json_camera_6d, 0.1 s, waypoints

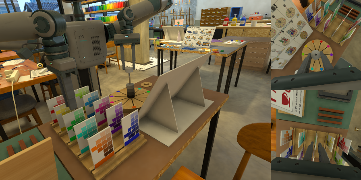R -225 50 541, 5 90 43, -71 -27 65, 21. L -34 -117 801, 6 100 6, -100 5 3, 40. Base. Camera 431, -6 -90 -43
{"right": {"position": [-0.225, 0.050, 0.541], "rotation": [-0.706, 0.339, -0.622, -0.706, -0.271, 0.654], "gripper": 0.021}, "left": {"position": [-0.034, -0.117, 0.801], "rotation": [-0.022, 0.065, -0.998, -0.998, 0.054, 0.026], "gripper": 0.040}, "base": [0.000, 0.000, 0.000]}

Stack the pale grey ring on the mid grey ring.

{"right": {"position": [-0.225, 0.050, 0.541], "rotation": [-0.706, 0.338, -0.622, -0.706, -0.271, 0.654], "gripper": 0.021}, "left": {"position": [-0.033, -0.113, 0.802], "rotation": [-0.022, 0.063, -0.998, -0.998, 0.055, 0.026], "gripper": 0.030}, "base": [0.000, 0.000, 0.000]}
